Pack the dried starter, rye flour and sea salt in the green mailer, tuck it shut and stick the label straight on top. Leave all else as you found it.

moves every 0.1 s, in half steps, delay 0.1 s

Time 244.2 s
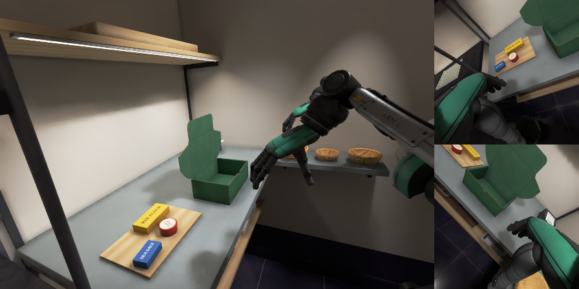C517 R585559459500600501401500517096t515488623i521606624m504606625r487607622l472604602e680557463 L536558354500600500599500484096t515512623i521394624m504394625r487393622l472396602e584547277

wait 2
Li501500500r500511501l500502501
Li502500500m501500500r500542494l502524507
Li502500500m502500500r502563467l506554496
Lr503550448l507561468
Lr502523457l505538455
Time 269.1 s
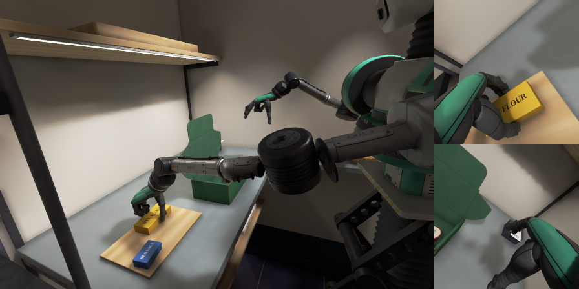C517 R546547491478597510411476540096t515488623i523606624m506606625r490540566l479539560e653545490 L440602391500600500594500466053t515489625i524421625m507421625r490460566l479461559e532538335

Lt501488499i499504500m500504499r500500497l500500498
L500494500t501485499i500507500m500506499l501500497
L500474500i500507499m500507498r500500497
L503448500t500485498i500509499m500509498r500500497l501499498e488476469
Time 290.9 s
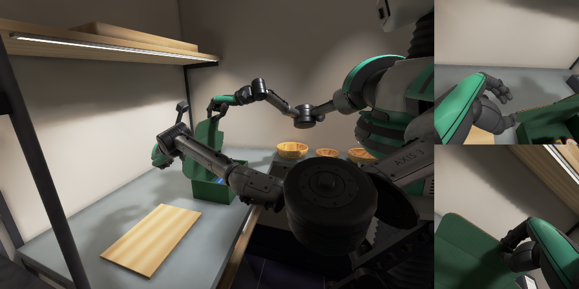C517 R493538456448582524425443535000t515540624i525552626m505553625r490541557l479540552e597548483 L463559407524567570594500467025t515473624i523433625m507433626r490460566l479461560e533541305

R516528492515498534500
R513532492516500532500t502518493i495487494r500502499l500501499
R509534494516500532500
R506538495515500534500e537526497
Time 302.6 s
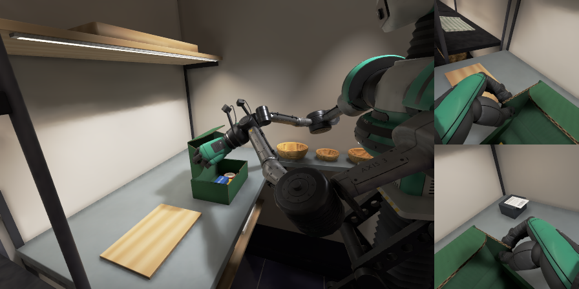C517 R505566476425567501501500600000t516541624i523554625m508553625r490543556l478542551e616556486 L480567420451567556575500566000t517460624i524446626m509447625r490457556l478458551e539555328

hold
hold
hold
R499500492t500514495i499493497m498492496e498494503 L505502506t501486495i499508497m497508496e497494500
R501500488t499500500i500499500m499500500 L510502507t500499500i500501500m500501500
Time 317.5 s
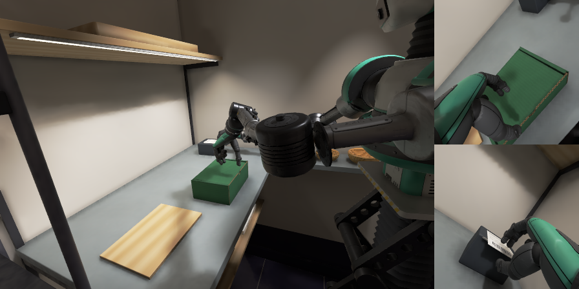C517 R499590554430564532441424527030t515525624i523570625m506569625r490541566l478539560e609559482 L507577435512599494575487435066t515494624i524413625m506412625r490460566l479461559e531530337

Rt500504499i500498499m500498499
R502498501502500501500t499496501i500501501m500502501r500500501
hold
Rt500497501
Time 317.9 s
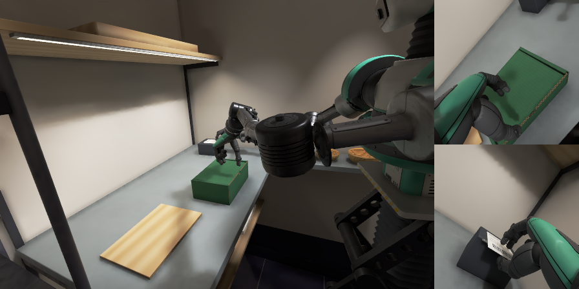C517 R497590555430564532441423526022t515529624i523567625m506566625r490540566l479539559e606558481 L507578435513599494575487435066t515494624i524413625m507413625r490460566l479461559e531530337

Rt500503500i500496500m500496500
Rt500505500i500493500m500494500
R501500498t500505500m500494500
Rt500504500i500493500m500494500
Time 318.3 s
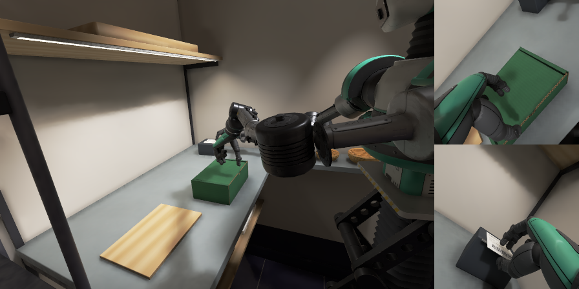C517 R497590555430564532442423526019t515530624i523564626m506564626r490540566l479539560e605557481 L507578435513599494575487435066t515494624i524413625m507413625r490460566l479461559e531530337

Rt500504500i500493499m500494499
Rt500504500i500493499m500494499
Rt500504500i500494500m500495500
Rt500505500i500499500m500496500
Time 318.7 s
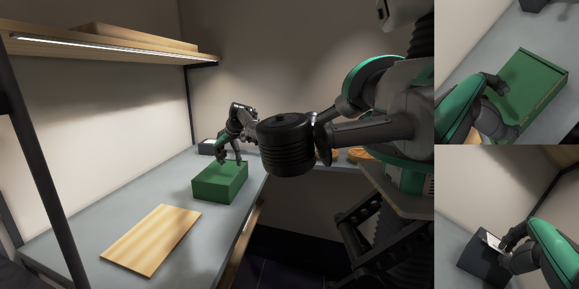C517 R498590555430564532442423526007t515534624i524556625m506557625r490540566l479539560e606558481 L507578435513599494575487435066t515494624i524413625m507413625r490460566l479461559e531530337

Rt500501499i500499499m499500500
Rt500505498i499496498m500498498r500500499
Rt501508497i499493498m500496497r500500497l500500498
Rt501510497i498492498m500494497
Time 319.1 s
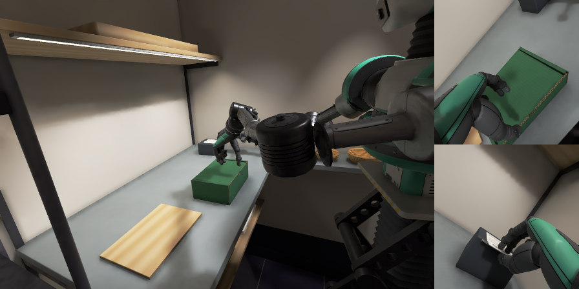C517 R498590555430564532442423526004t515537624i524555626m506555625r490540566l479539560e606558481 L508577435513599494575487435066t515494624i524413625m507413625r490460566l479461559e531530337

Rr500500497l501500497
Rt501507498i498493497r500500497
Rr500500497l501501497
Rr500500497
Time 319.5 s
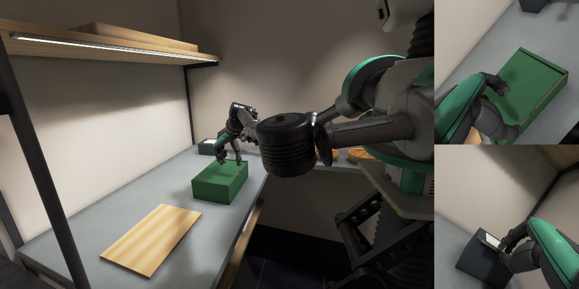C517 R497589555430564532442423526000t515540623i524554626m507554624r490540563l479539556e606558481 L508577435513599494575487435066t515494624i524413625m507413625r490460566l479461559e531530337

Rr500500497l500500498
Rr500501497l500500498
R500504500498500499500e496506495
Re496508492
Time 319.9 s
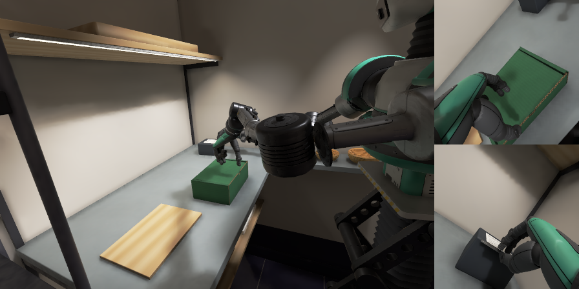C517 R497589555430564532442423526000t515540623i524554626m507554624r490540559l479540554e606558481 L507577435513599494575487435066t515494624i524413625m507413625r490460566l479461559e531530337

R501500498500500500500t501506498r500501498l500501499 L498500499500502500500t500496500i500504500m500503500
R504478498504500508500 L491498498500506500500t500495500i500506500m500505500
R509454494507500518500l500501499 L484496495502508501500t500495500m500505500
R512436487511500523500t501507498i499493498r499501499l500501499 L482492494503510502500t500495500i500505500m500505500
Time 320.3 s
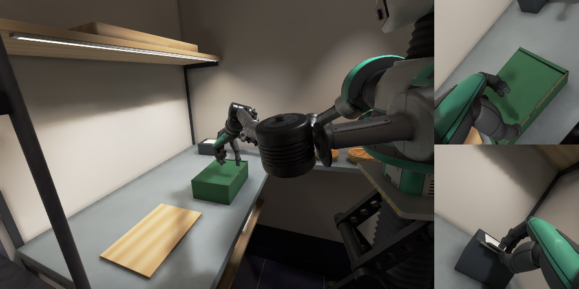C517 R497588555428562533444421526000t515540623i523553625m506553624r490541557l479541552e606560480 L507578435512599494574487434060t515491624i524416625m506415625r490460566l479461559e531530337

R513434475512500524500i499495498 L482492494502510504500t500496500i500505500m500505500
R512448444509500519500r499501499 L476494495502512504500t500496500i500505500m500505500
R510466416m499496499r500501499 L472494494503516502500t500496500i500505500m500505500e496492492
R509480397 L470494493503516502500t500496500i500505500m500505500
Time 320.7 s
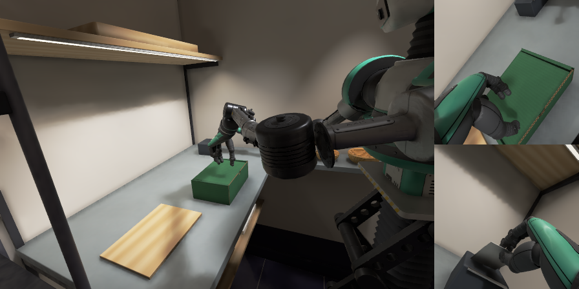C517 R500575549420548537457412520000t515540623i523551625m506552624r490542556l478542551e614567476 L502576434510599495568489428048t515486624i524422625m506422625r490460566l479461559e530530335

R508486392 L470492493502516504500t500496500i500505500m500505500
R508490392 L470492493502516504500t500496500i500505500m500505500
R508490392 L470492493505516504500t500496500i500505500m500505500
R507490390 L469492495505518504500t500496500i500505500m500505500
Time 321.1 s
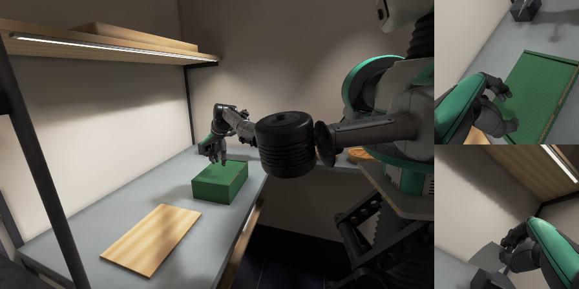C517 R502571527420547537457412519000t515540623i523551625m506552624r490543556l478542551e626577468 L496575433507600495559492419037t515481624i524429625m506428625r490460566l479461559e530529334

R507490390 L469492495503518502500t500496500i500505500m500505500
R507490393e523524452 L470492493502516504500t500496500i500505500m500505500
R507490393499498502500e521520451 L470492493502516504500t500496500i500505500m500505500
R507488393 L470492493502516504500t500495500i500505500m500505500
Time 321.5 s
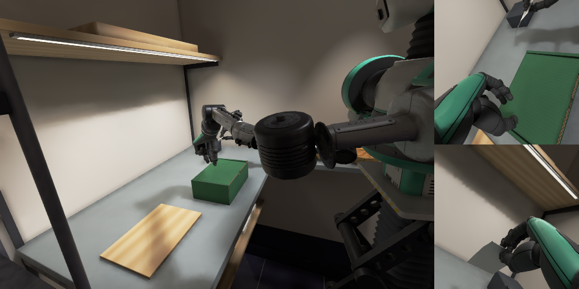C517 R503570503420547537457412519000t515540623i523551625m506552624r490543556l478542551e632583457 L489573431505600497548495412027t515476624i524435625m506434625r490460566l479461559e530529334

R508488392 L472494494503516502500t500495500i500505500m500505500
R508490392 L472494494505514504500t499495500i500505500m500505500
R507490393e510514443 L473494493504514505500t499495500i500504500m500505500
R505490392e513508462 L479494495502512504500t500495500m500503500
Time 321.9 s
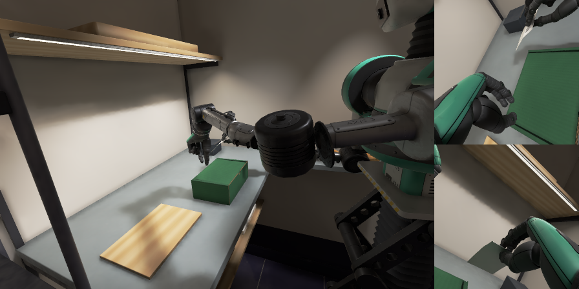C517 R505567480420547536457412520000t515540623i523551625m506552624r490543556l478542551e635588443 L483572430502600499537498407015t515471624i524441625m506441625r490460566l479461559e530529335

R507494393e513504480 L484496498502510501500t500495500
R509502394e514502488 L486496499502508501500t500497500
R509516400500498500500e512500497 L487498500502506501500t500494498i499504499m500503499r500500499
R509536417e514498505 L501504516t500498500i499500500m500501500r499500500
